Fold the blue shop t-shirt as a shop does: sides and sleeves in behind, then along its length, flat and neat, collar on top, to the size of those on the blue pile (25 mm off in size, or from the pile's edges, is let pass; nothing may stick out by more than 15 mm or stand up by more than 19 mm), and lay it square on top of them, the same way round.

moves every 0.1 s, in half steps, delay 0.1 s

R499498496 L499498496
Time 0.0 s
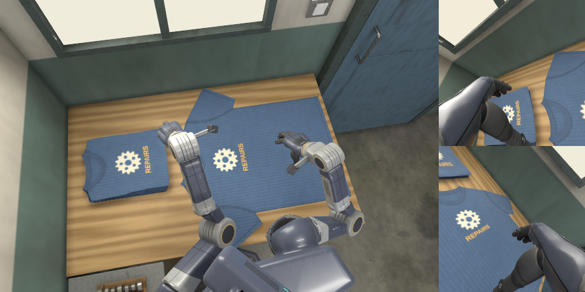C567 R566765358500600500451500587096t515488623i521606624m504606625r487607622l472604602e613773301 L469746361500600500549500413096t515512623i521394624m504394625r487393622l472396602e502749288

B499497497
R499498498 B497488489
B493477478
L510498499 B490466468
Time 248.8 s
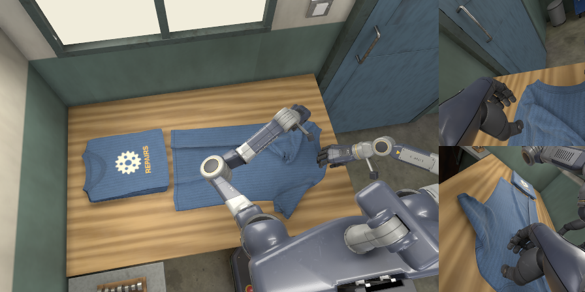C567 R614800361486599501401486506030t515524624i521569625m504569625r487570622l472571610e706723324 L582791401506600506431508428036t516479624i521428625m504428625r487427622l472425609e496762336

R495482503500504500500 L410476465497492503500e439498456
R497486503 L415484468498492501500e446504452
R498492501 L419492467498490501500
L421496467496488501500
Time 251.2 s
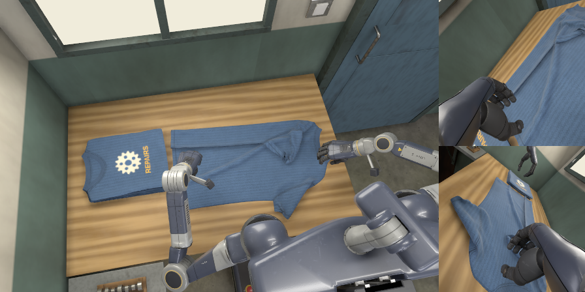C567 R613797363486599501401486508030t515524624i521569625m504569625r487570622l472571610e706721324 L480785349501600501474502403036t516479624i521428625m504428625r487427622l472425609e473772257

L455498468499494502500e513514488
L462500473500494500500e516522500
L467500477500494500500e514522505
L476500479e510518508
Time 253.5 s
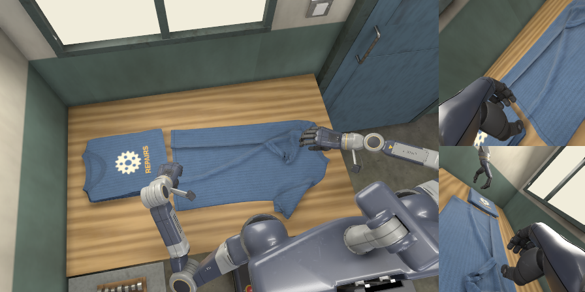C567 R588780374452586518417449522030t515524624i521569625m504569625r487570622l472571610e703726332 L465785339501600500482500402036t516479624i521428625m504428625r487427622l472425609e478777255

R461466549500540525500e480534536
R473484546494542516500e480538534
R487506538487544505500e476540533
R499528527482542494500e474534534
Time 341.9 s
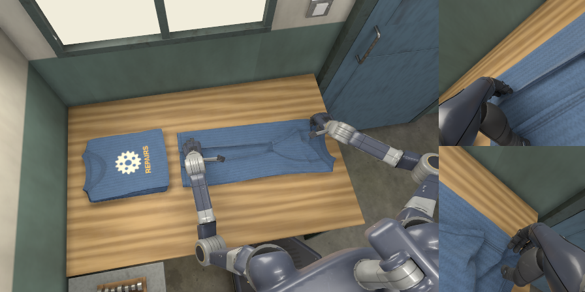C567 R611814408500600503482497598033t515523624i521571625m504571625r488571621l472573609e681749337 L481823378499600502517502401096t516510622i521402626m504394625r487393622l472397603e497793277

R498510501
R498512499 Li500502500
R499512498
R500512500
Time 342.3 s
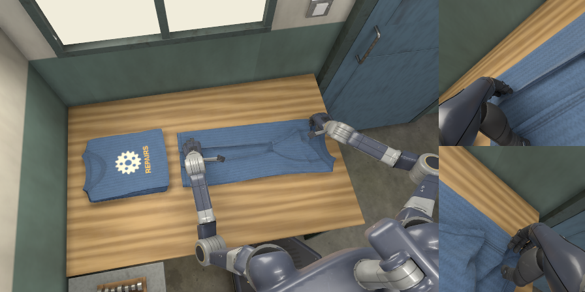C567 R610817408500600503482497598033t515523624i521571625m504571625r488571621l472573609e680751338 L481823378499600502517502401096t516510622i521402626m504394625r487393622l472397603e497793277

R500512500 Lm501500501
R498510501 Li500503501
R498506501 Li500504501
R499504498
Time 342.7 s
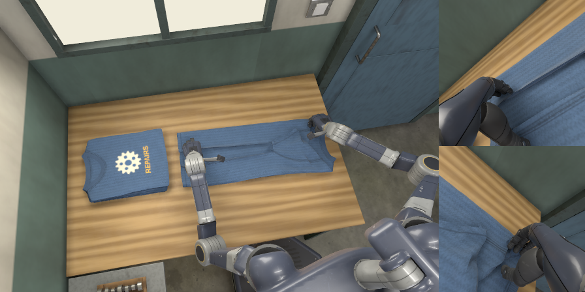C567 R610819408500600503483497598033t515523624i521571625m504571625r488571621l472573609e679752337 L481823378499600502517502401096t516510622i521402626m504394625r487393622l472397603e497793277

R499502498 Li500504501
Li500504501
hold
hold
R500504500 Li500504501m500500499
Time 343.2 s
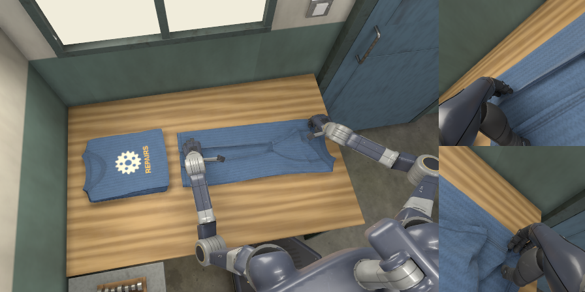C567 R610820408500600503483497598033t515523624i521571625m504571625r488571621l472573609e679753337 L481823378499600502517502401096t516510622i521402626m504394626r487393622l472397603e497793277

R500508500
R499508498
R498502499
Lm500500501
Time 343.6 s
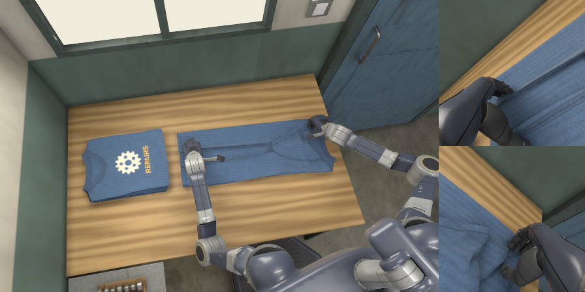C567 R610821408500600503482497598033t515523624i521571625m504571625r488571621l472573609e679754337 L481823378499600502517502401096t516510622i521402626m504394625r487393622l472397603e497793277

hold
R500502500 Li500503500
hold
R499504498 Lt500498500
Li500503501
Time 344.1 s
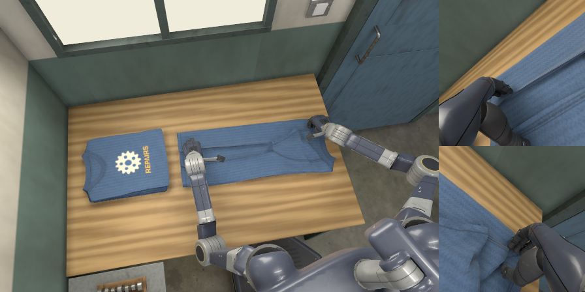C567 R610821408500600503483497598033t515523624i521571625m504571625r488571621l472573609e679754337 L481823378499600502517502401096t516510622i521402626m504394625r487393622l472397603e497793277

R500502500 Li500504501
hold
Li500505501
hold
R499500498
hold
Li500505501
hold
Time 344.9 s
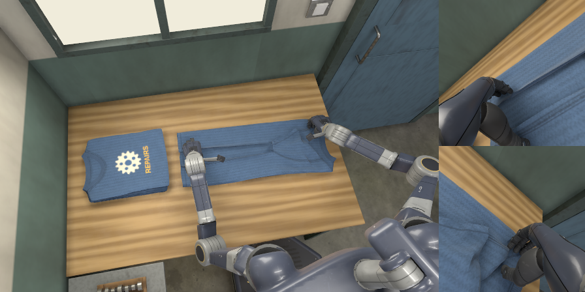C567 R610822408500600503483497598032t515523624i521571625m504571625r488571621l472573609e679754337 L481823378499600502517502401096t515509622i521403626m504394625r487393622l472397603e497793277

Li500506501
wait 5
Ri501499500
Ri501499501
hold
hold
hold
Li499506501
hold
Ri499500499
hold
hold
Ri500501500 Li500506501
R500502500501500502500
R499504498502500501500
R499504498504500501500 Lm501499500
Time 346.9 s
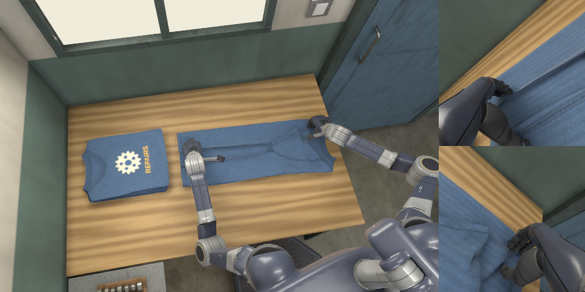C567 R611822408499600504483496598032t515523624i521571625m504571625r488571621l472573609e679755337 L481823378499600502517502401096t515509622i520403626m504394625r487393622l472397603e497793277

hold
Lt501499500
Li501505501
Rt500500501
Lt501499501
Rt500499501
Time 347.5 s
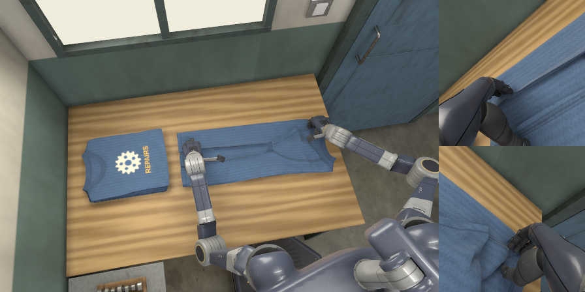C567 R610822408499600505483495598032t515523624i521571625m504571625r488571621l472573609e680755336 L481823378499600502517502401096t516509622i521403626m504393625r487393622l472397603e497793277

R498502501t500491500i500508500m500508500r500507500l500507500
R499504502t500480499i500519500m500516500r500514500l500515500
R499504504t500477499i500522499m500516500r500514500l500515500 Lm500500501
R499502504t500478499i501518499r500510500
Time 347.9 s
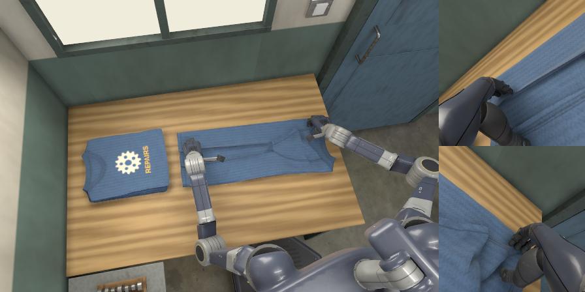C567 R610822409499600505483495598053t515514624i521583625m504581625r488581622l472585610e679755336 L481823378499600502517502402096t516509623i521403626m505394625r487393622l472397603e497793277

R499502504t500484499i501511499m500505500r500505500 Li500505501
R497502505t500490499i500501500m500501500
R497502505t500504501i499494501m500498500r500496500l500496500 Lt501498500
R499502504t501523500i499485501m500494499 Lm499499500
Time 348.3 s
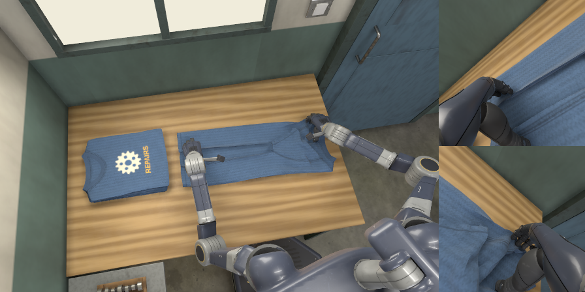C567 R610822410499600505483495598078t514497624i521594625m504587625r488587622l472588609e678755337 L481823378499600502517502402096t516509623i521403626m504394626r487393622l472397603e497793277

R500502506t502539497i499480500m500491499 Lt501499500
R500502506t503541494i500481499m500491499 Li499505501
R500502506i500484498m500488499r500492500l500492500
R498500507t500509498i500489499m500488500r500486500l500486500
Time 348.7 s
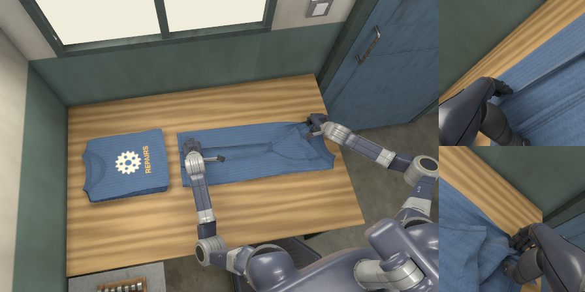C567 R610823411499600505483495598025t517535621i521573625m504578624r488583622l472586609e678755337 L481823378499600502517502401096t516509622i520403626m504394626r487393622l472397603e497793277

R497500505t499496502i500495500r500485500l500485500 Li500505501
Rt499492503m500494501r500488500l500489500 L501516496m500499499
Rt499493502m500496500r500492500l500492500
Rt499494502r500495500
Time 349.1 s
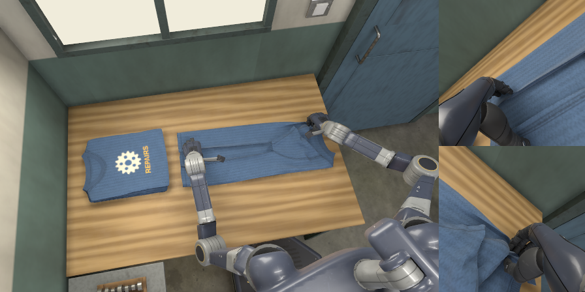C567 R610823412499600505483495598018t516533622i521566624m504566625r488565622l472567609e677755338 L481823378499600502517502401096t516509622i520403626m504394625r487393622l472397603e497793277

Ri500501500m500498500r500497500l500497500 Li500504501
Rt499496502 Lt502499500
Ri500501501r500498500l500499500 Li501504501m500499501
Rl500499500
Rt500498500m500499500r500498500l500498500 Li501503501
Rt500499500i500499500m500498501r500498500 Li500503500
